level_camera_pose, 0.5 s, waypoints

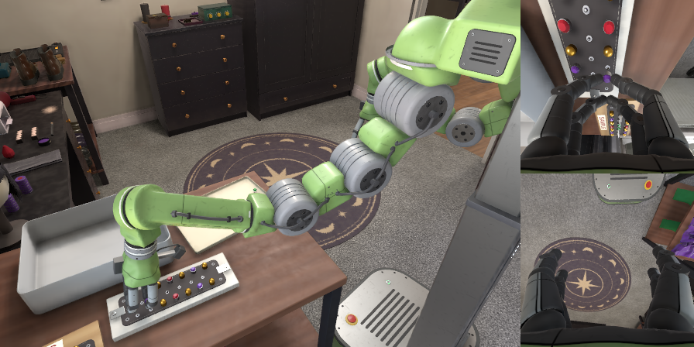R 370 643 1070, 0 100 0, -76 0 -65, 126, tips 18 -74 147, 18 74 147, -18 74 147, -18 -74 147. L -286 643 426, -23 97 -12, 45 0 -89, 9, tips 18 11 147, 18 -13 146, -18 -6 146, -18 6 146. Base. Camera 705, -2 59 81, 100 4 0
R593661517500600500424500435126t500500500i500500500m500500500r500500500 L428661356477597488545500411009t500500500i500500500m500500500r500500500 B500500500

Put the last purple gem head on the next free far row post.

L429666356477597488545500411000t500495498i500509497m500506497r500493497
